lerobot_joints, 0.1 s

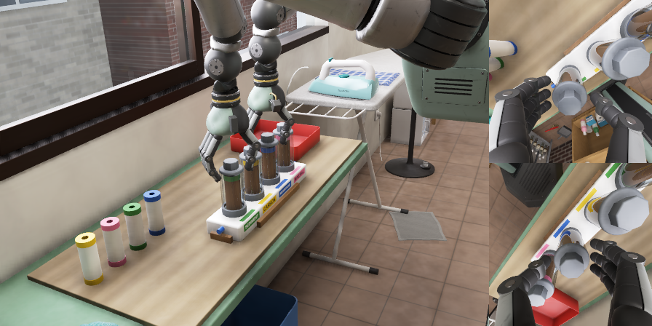R joints 102 17 -110 103 -72 7 129, 488 -48 984, 0 0 -100, 69 72 0, 62, tips 0 -41 144, 23 39 147, 0 39 147, -23 40 147. L joints 114 24 -127 110 -58 12 -141, 489 133 986, 0 0 -100, -68 -73 0, 63, tips 0 41 145, 23 -39 146, 0 -39 147, -23 -39 147. Torso joints 804. Base. Camera -43 979 1424, 47 -79 -39, -87 -49 -6
{"right_j1.pos": 101.9, "right_j2.pos": 17.1, "right_j3.pos": -109.8, "right_j4.pos": 102.7, "right_j5.pos": -71.5, "right_j6.pos": 7.2, "right_j7.pos": 128.5, "right_grip.pos": 49, "right_thumb_x.pos": 0.0, "right_thumb_y.pos": -40.6, "right_thumb_z.pos": 144.4, "right_index_x.pos": 23.0, "right_index_y.pos": 38.8, "right_index_z.pos": 146.9, "right_middle_x.pos": 0.0, "right_middle_y.pos": 39.4, "right_middle_z.pos": 146.6, "right_ring_x.pos": -23.0, "right_ring_y.pos": 39.5, "right_ring_z.pos": 146.9, "left_j1.pos": 114.4, "left_j2.pos": 24.5, "left_j3.pos": -127.4, "left_j4.pos": 110.4, "left_j5.pos": -57.6, "left_j6.pos": 11.9, "left_j7.pos": -141.2, "left_grip.pos": 50, "left_thumb_x.pos": 0.0, "left_thumb_y.pos": 41.0, "left_thumb_z.pos": 144.5, "left_index_x.pos": 23.0, "left_index_y.pos": -38.6, "left_index_z.pos": 146.3, "left_middle_x.pos": 0.0, "left_middle_y.pos": -39.4, "left_middle_z.pos": 146.7, "left_ring_x.pos": -23.0, "left_ring_y.pos": -38.7, "left_ring_z.pos": 146.6, "t1.pos": 804.3, "forward.pos": 0.0, "left.pos": 0.0, "turn_left.pos": 0.0}

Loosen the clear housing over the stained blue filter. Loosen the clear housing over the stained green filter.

{"right_j1.pos": 102.0, "right_j2.pos": 17.1, "right_j3.pos": -109.9, "right_j4.pos": 102.7, "right_j5.pos": -71.4, "right_j6.pos": 7.3, "right_j7.pos": 127.6, "right_grip.pos": 43, "right_thumb_x.pos": 0.0, "right_thumb_y.pos": -35.6, "right_thumb_z.pos": 145.4, "right_index_x.pos": 23.0, "right_index_y.pos": 33.8, "right_index_z.pos": 146.9, "right_middle_x.pos": 0.0, "right_middle_y.pos": 34.4, "right_middle_z.pos": 146.5, "right_ring_x.pos": -23.0, "right_ring_y.pos": 34.5, "right_ring_z.pos": 146.9, "left_j1.pos": 114.4, "left_j2.pos": 24.1, "left_j3.pos": -127.2, "left_j4.pos": 110.6, "left_j5.pos": -57.9, "left_j6.pos": 11.5, "left_j7.pos": -139.8, "left_grip.pos": 43, "left_thumb_x.pos": 0.0, "left_thumb_y.pos": 36.0, "left_thumb_z.pos": 144.5, "left_index_x.pos": 23.0, "left_index_y.pos": -33.6, "left_index_z.pos": 146.3, "left_middle_x.pos": 0.0, "left_middle_y.pos": -34.4, "left_middle_z.pos": 146.7, "left_ring_x.pos": -23.0, "left_ring_y.pos": -33.7, "left_ring_z.pos": 146.6, "t1.pos": 804.3, "forward.pos": 0.0, "left.pos": -0.1, "turn_left.pos": 0.0}
